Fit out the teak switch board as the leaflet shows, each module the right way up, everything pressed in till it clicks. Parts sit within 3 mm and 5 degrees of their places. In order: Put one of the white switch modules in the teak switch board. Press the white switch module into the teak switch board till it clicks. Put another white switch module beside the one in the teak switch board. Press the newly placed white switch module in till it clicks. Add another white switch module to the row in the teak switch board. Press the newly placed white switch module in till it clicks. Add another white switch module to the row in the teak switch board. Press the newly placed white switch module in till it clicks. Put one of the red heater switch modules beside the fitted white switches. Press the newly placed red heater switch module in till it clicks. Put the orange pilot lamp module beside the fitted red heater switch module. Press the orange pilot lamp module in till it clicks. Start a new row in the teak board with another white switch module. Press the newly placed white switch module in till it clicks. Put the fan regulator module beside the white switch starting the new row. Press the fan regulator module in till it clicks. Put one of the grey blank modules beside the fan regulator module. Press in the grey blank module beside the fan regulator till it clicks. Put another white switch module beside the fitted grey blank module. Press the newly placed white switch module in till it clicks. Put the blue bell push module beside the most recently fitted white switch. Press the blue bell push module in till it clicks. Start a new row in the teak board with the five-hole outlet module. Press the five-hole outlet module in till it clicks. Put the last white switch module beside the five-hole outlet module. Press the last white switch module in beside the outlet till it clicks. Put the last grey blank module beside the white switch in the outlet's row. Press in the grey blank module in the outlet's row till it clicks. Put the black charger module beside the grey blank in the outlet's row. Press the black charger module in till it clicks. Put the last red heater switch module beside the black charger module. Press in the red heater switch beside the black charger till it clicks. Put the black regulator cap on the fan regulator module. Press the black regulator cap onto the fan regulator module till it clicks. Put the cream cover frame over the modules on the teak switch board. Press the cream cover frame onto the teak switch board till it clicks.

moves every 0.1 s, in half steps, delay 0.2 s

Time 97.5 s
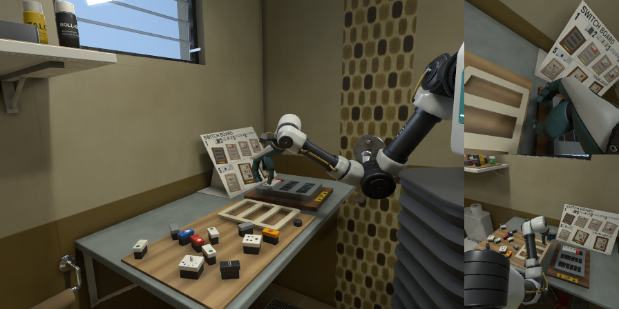C510 R527569491500600500434500575035t515522624i524572625m507572626r490540566l479539560e610562454

hold
hold
B499503502
B494510509
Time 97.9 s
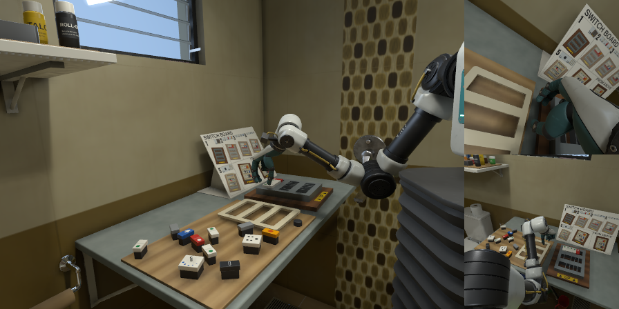C510 R527569491500600499434500575035t515522624i524572625m507572626r490540566l479539560e610562455

R501496496502500501500 B488520518
B481530527
B476538533
B473543538
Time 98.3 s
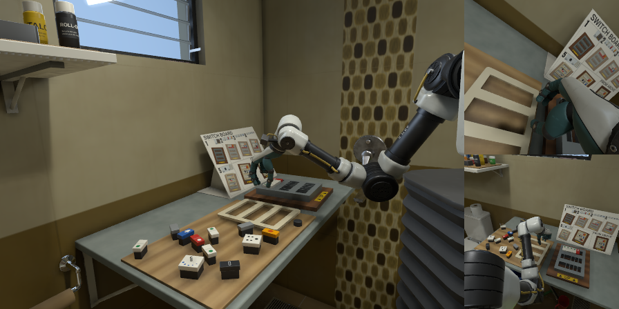C510 R525570482500600500431500573035t515522624i524572625m507572626r490540566l479539560e610562449

B473544540
B474542539
B476538535
B480532528
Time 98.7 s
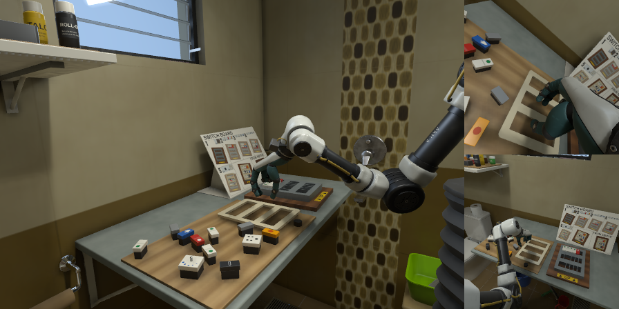C510 R524569445500600500423500563035t515522624i524572625m507572626r490540566l479539560e612562423

B486523520
B494511510
hold
hold
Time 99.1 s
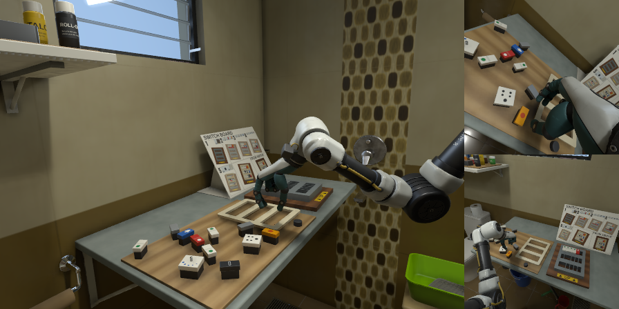C510 R525569427499600500419499559035t515522624i524572625m507572626r490540566l479539560e614562411

hold
hold
hold
hold
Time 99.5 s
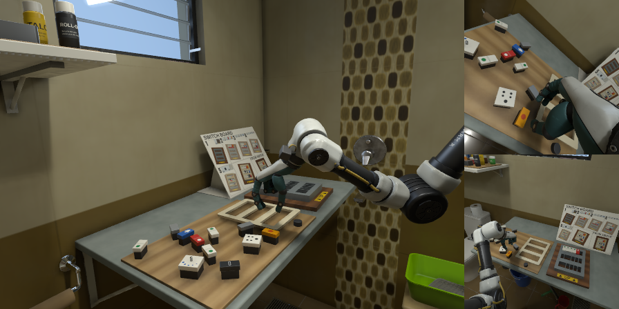C510 R524570429500600500419500559035t515522624i524572625m507572626r490540566l479539560e614562411

hold
hold
hold
hold
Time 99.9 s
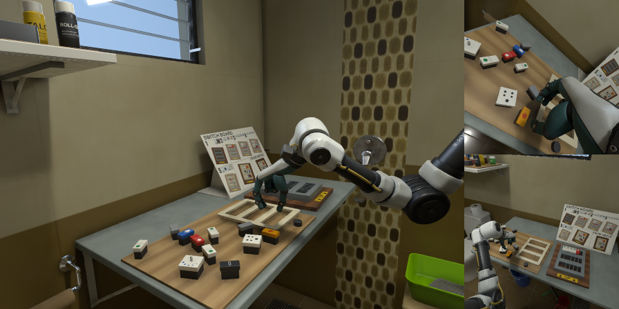C510 R524569428500600500419500559035t515522624i524572625m507572626r490540566l479539560e613562411

R501512496t500497500i500502500m500502500
R502528494t500488500i500511500m500511500
R501538496
R501536496
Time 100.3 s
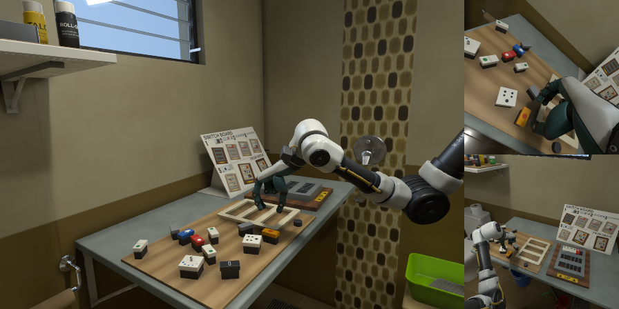C510 R524571428500600500419500559038t515520624i524574625m507574626r490540566l479539560e614562411

R501534498
R501532496
R503530499
R503526499
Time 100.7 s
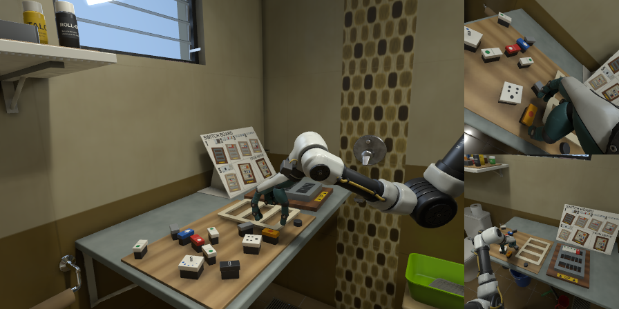C510 R524579428500600500419500559058t515510624i524583625m507583626r490540566l479539560e617564409

R503522499
R501520496
R501518496
R501516498
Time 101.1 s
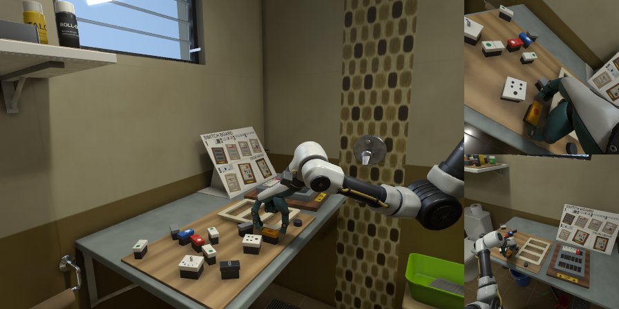C510 R524585428500600500419500559058t515510624i524583625m507583626r490540566l479539560e619565408

R503508499
hold
hold
R501496498
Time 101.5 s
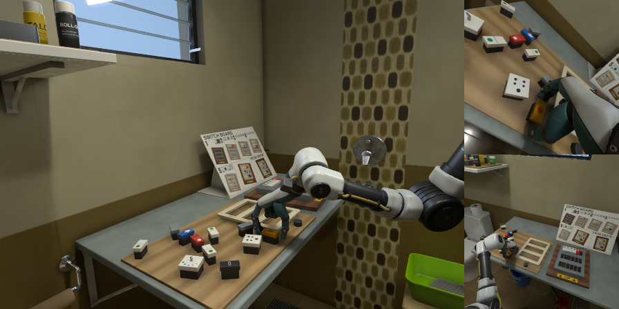C510 R524588428500600500419500559058t515510624i524583625m507583626r490540566l479539560e620565408

hold
Rt500513500i500488500m500488500
hold
Rt500511500i499489500m500489500
Ri499498499m499498498l500500499
Rt501516497i499495498m499495497r500500497l500500498
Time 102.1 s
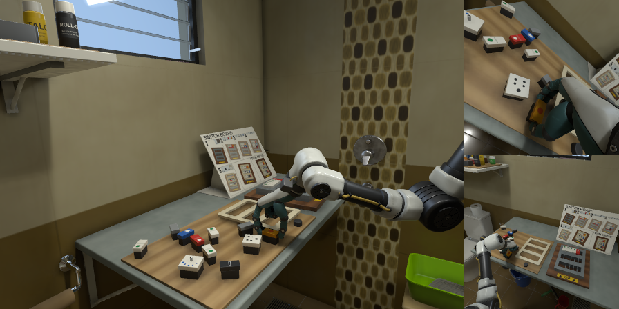C510 R524588428500600500419500559041t515518625i524574626m507575626r490540566l479539560e620565408

Rt502525494i499491498m499491496l501500497
Ri499490498m500490497r500500497
Rt502524494i499486498m500487497r500500497l501501497
Rr500500497
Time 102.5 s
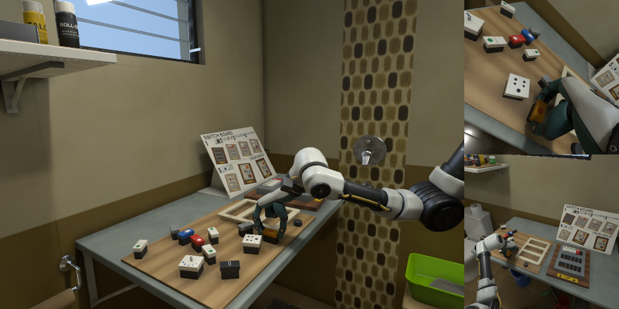C510 R524588428500600500419500559039t515520624i524575625m506575625r490540563l479539557e620565408

Rr500500497l500500498
Rr500500497l500500498
hold
R503486499r500501498l500501498
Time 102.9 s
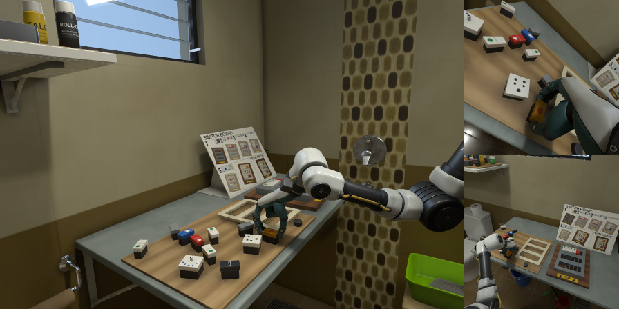C510 R524588428500600500419500559039t515520624i524574626m507574625r490540560l479540555e620565408

R503466499
R500438500
R498416499r499501499l500501499
R487416513501492498500
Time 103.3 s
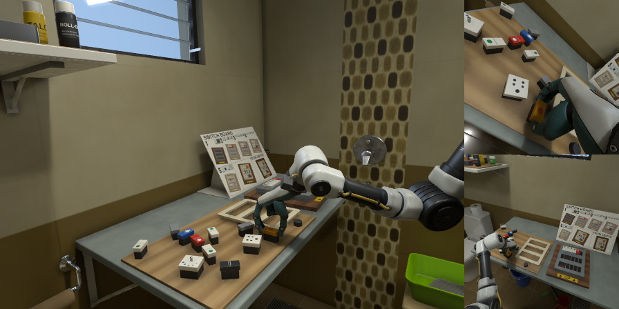C510 R524584428500600500419500559039t515520624i524574626m507574625r490541557l479540552e619564409

R467438538501478498500
R447466561500464500500r500501499
R436484574500456500500
R432492579500454500500
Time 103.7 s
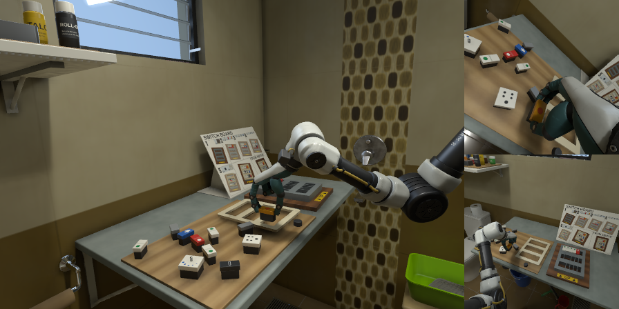C510 R520571433500600500414500551039t515520624i524574626m507574625r490542557l478541551e611558418

R430494578499454502500
R437494570499458504500
R452496556499466502500
R472496533499480502500
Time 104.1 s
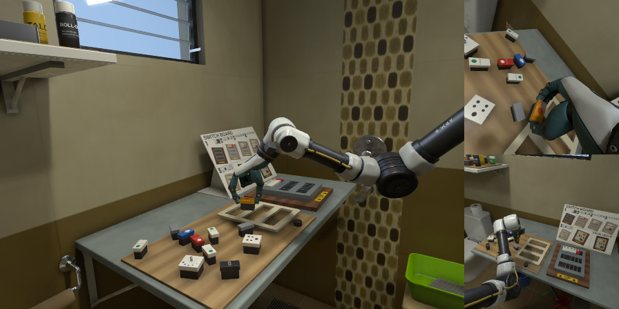C510 R507570446501600500403501525039t515520624i524574626m507574625r490542556l478541551e605549427

R487496513
R497496501501498503500
hold
hold
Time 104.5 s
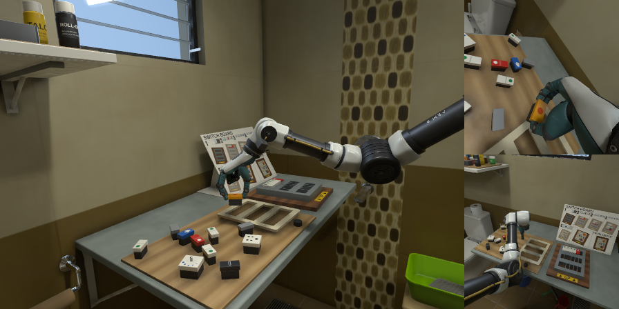C510 R500570455501600499400501509039t515520624i524574626m507574625r490542556l478541551e598541430

B500500499
B503496492
B507490479
R502498501 B512483464
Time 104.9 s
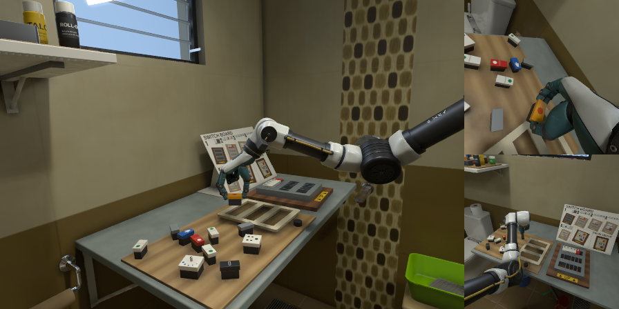C510 R500570455500600500400500509039t515520624i524574626m507574625r490542556l478541551e598541430

B516477451
B520471440
B522467431
B523465427
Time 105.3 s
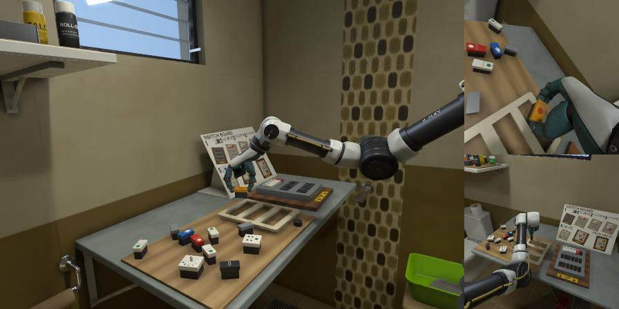C510 R507569475500600500402500518039t515520624i524574626m507574625r490542556l478541551e602541441

B523464426
B522466429
B520469435
B517474446
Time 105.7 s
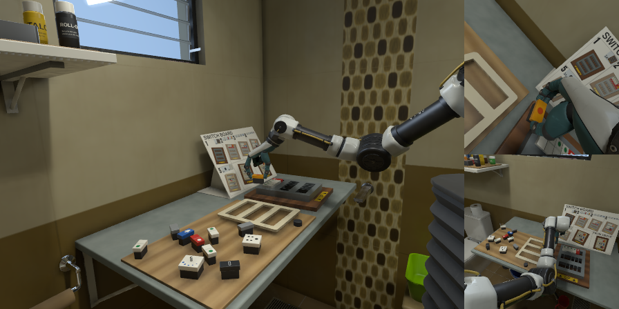C510 R530570522500600500409500541039t515520624i524574626m507574625r490542556l478541551e617542469

B514480457
B509487472
B504494487
hold
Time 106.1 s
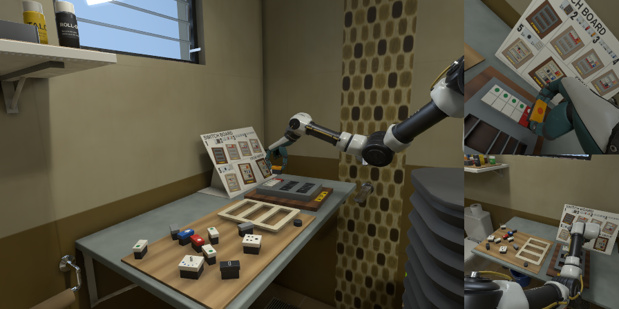C510 R550570546500600500415500553039t515520624i524574626m507574625r490542556l478541551e626542480

hold
Rt501525493m499488497l500501500
hold
hold
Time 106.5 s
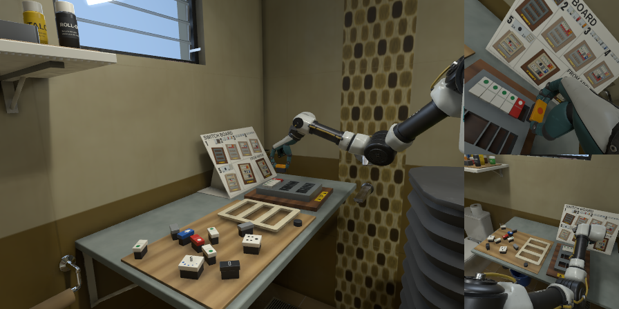C510 R553569549500600500416500555039t515520624i524574626m507574625r490542556l478541551e628542482

hold
hold
hold
hold
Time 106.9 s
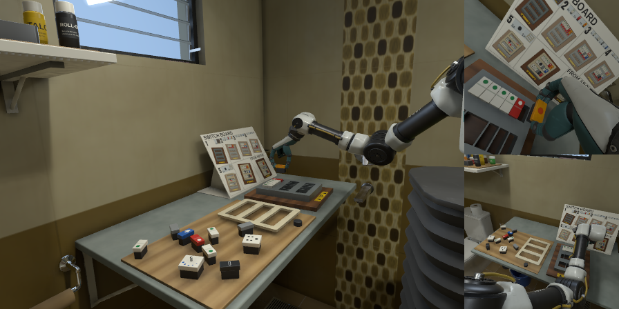C510 R553570550500600500416500555039t514520624i524574626m506575626r490543556l478542551e628542482

hold
R493516496497502501500
R487534494497502503500
R488540492
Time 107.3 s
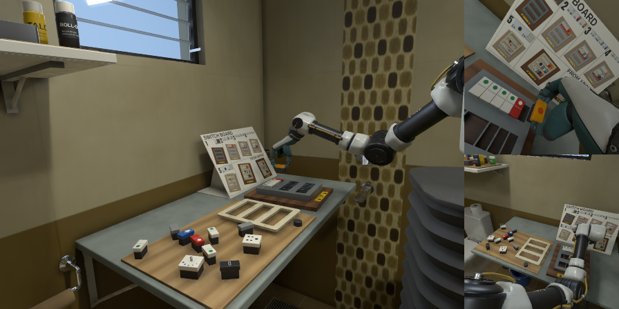C510 R553570550500600500416500555039t514520624i524574626m506575626r490543556l478542551e628542482

R497530495499500502500
R501516496
hold
hold
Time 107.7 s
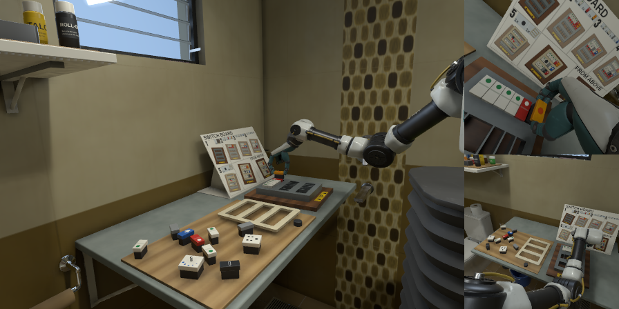C510 R551578549498600498417500556039t514520624i524574626m506575626r490543556l478542551e626543480

hold
R499496496
hold
R499502496
R501508496
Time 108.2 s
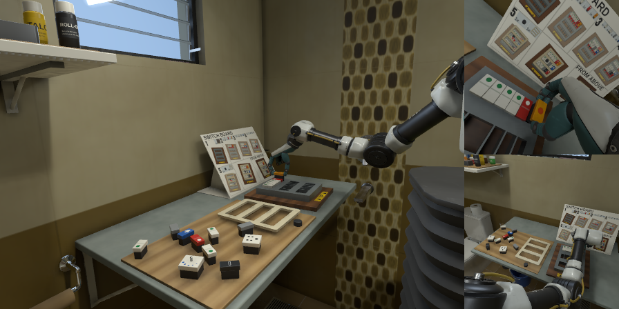C510 R551578549498600498417500556039t514520624i524574626m506575626r490543556l478542551e627543480

R501516496t503524494i498487497
R503518499
R503518499500502500500
hold
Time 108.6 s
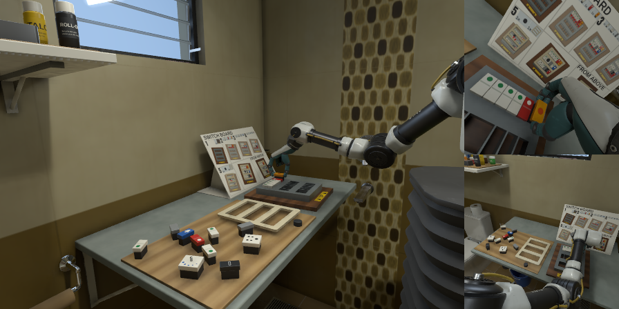C510 R551580548498600498417499556039t514519624i524574626m506574626r490543556l478542551e627544479

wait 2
Rt502519496i499491498m500492498
R501496498t501507499i500497499m500497499
Rt500499500i500501500m500501500
R501492498t500497500i500503500m500503500
R501476496t500495500i500505500m500505500
R506460496t500491500i500509500m500509500r500500503l501498503
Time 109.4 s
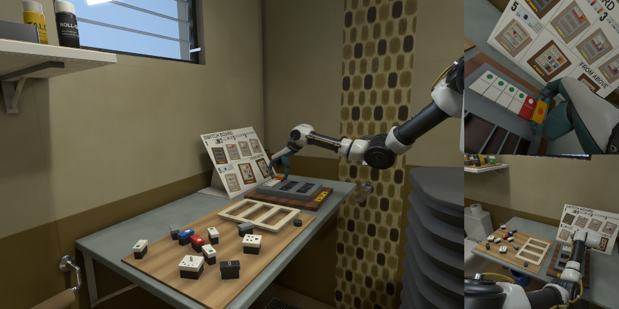C510 R551582549498600498417499556042t514517624i523575625m506575626r490543556l478542551e626544479

R527462488503500499500t500494500i500506500m500506500r500499504l500499503
R549478480503500497500r500498507l500499504
R549496480t501500500l500499502
R534502486501500498500r500501503l500500502
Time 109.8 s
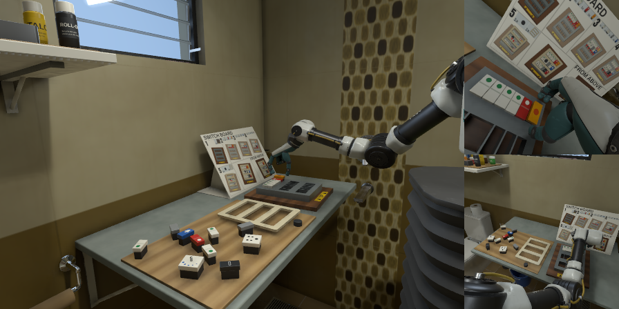C510 R554576548499600499417499556058t514510624i523583625m506583626r490542560l478541554e633545480

R513510492r500500502l501498503
R504516495r500500502
R501520498l501499503
R503520499r500499501
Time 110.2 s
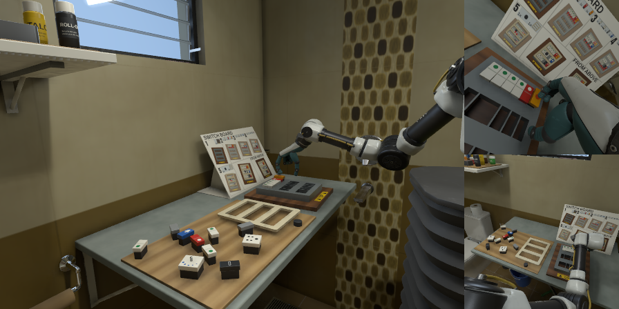C510 R560578545500600500417500556058t515510624i523583625m506583626r490541564l478539557e639547480

R503526497
R503532497
R505536497
R505540497i500502501
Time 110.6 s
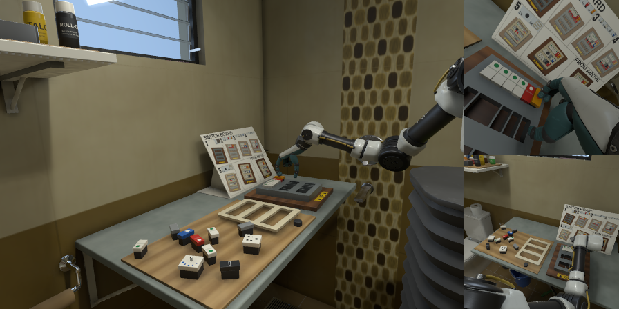C510 R559580546498600501417497556057t515510624i524582625m506583626r490540566l479539560e639547479

hold
R503530497496500492500
Ri500503501
Ri500504501
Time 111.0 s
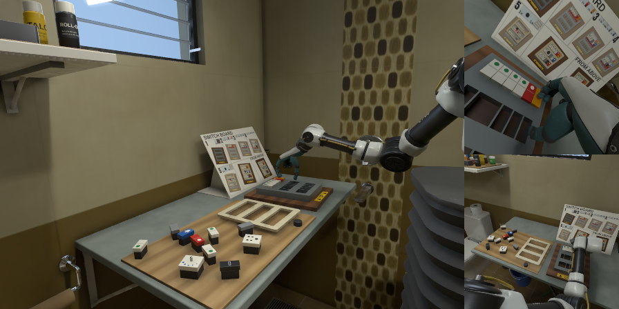C510 R560581546496600502417496556057t515510624i524582625m506583626r490540566l479539560e639548479

hold
R503518497
R503496497i500505502
R502468494497504491500i500505502
R494434492498508493500i500504501
R482424477499520497500i500499499
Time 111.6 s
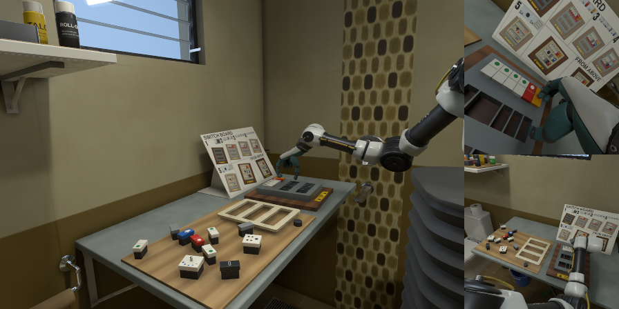C510 R560580546498600500417498556058t515510624i524584626m506583626r490540566l479539560e639547480

R467448458501538498500i500497499
R458478442500554500500
R451492438500562500500
R450496440500562500500
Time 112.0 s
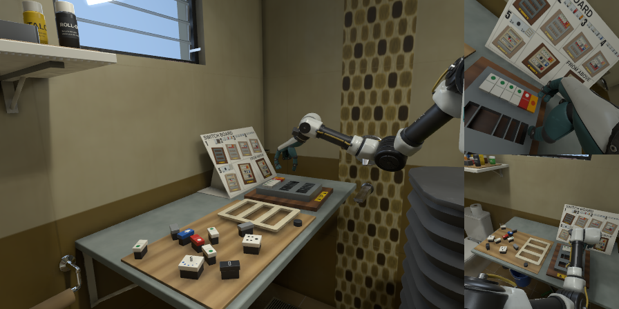C510 R556570541500600500429500570058t515510624i524584626m506583626r490540566l479539560e630550475

R448498439501562498500
R450498440501562498500
R450498440501562498500
R457498446501556498500
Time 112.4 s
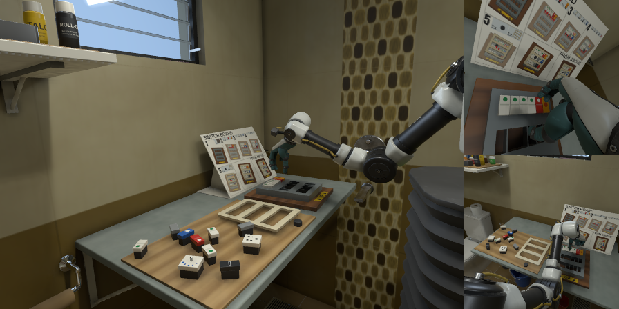C510 R547569530499600500460500592058t515510624i524584626m506583626r490540566l479539560e616552463

R465496457501542498500
R480498472500526500500
R492498487500512500500
hold
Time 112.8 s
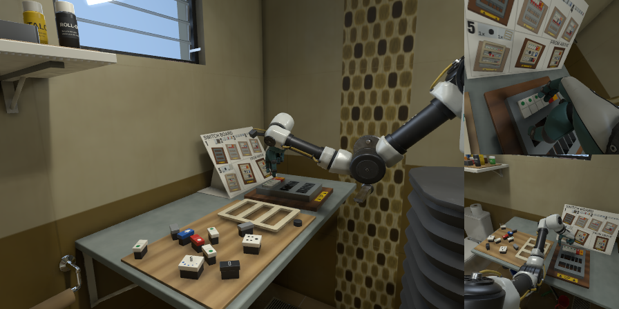C510 R538569520500600500499500600058t515510624i524584626m506583626r490540566l479539560e599548450

hold
hold
B500501501
B500508509
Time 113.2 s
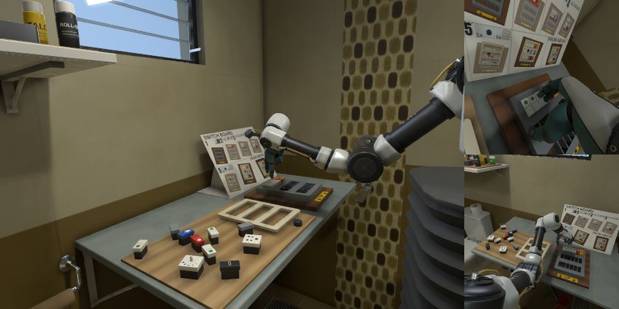C510 R537569519500600500502500600058t515510624i524584626m506583626r490540566l479539560e599548450

B499520524
B499534541
R496492486 B498546555
B497555565
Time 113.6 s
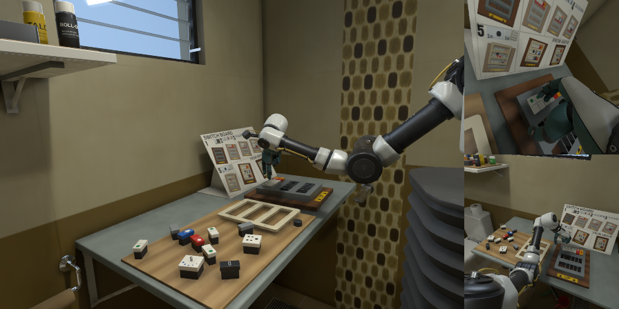C510 R529570510500600499497501600058t515510624i524584626m506583626r490540566l479539560e591548440

B496558569
B496555567
B497549559
B498540549
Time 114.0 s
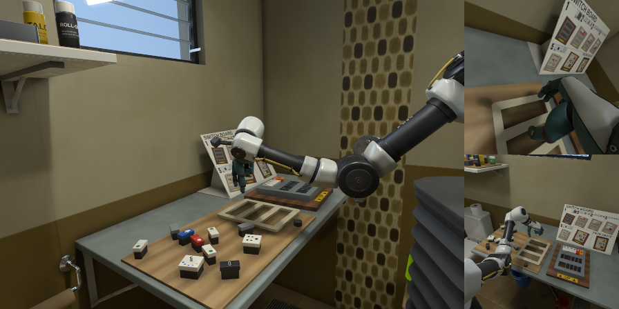C510 R498569464500600500478500598058t515510624i524584626m506583626r490540566l479539560e573548408

B499527533
B499512516
hold
hold
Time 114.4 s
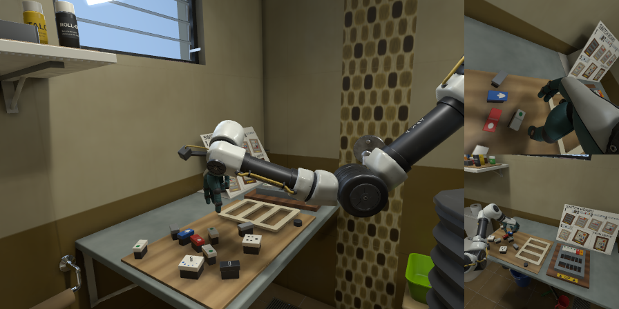C510 R484569432500600501466500594058t515510624i524584626m506583626r490540566l479539560e566548390

hold
hold
hold
hold
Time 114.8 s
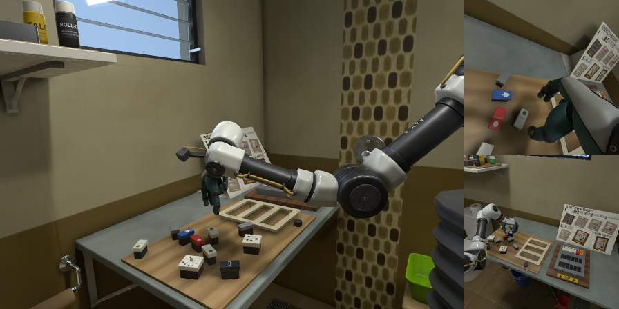C510 R484570434500600500466500594058t515510624i524584626m506583626r490540566l479539560e566548391

hold
hold
R501530498
R500560494
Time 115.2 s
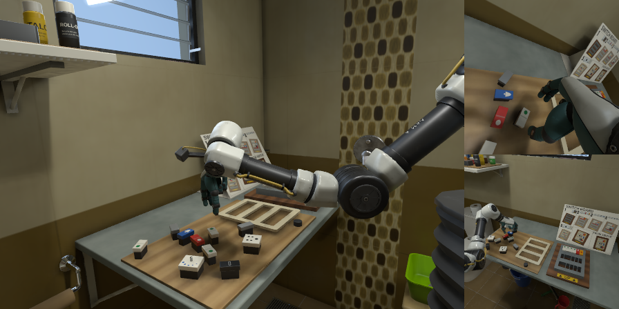C510 R484569433500600500466500594058t515510624i524584626m506583626r490540566l479539560e566548391

R502574492
R502558494
R501542496
R501526498
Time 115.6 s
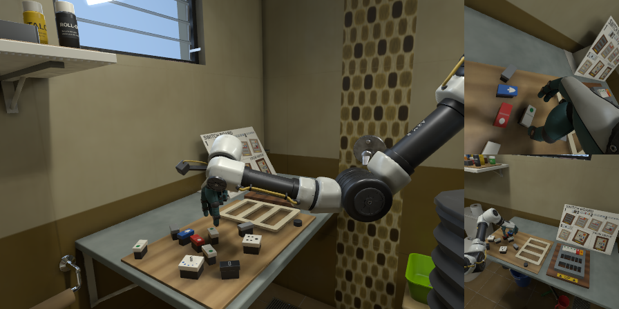C510 R484581432501600500466500594058t515510624i524584626m506583626r490540566l479539560e569551390

R503518499
R503514499
R503508497
hold
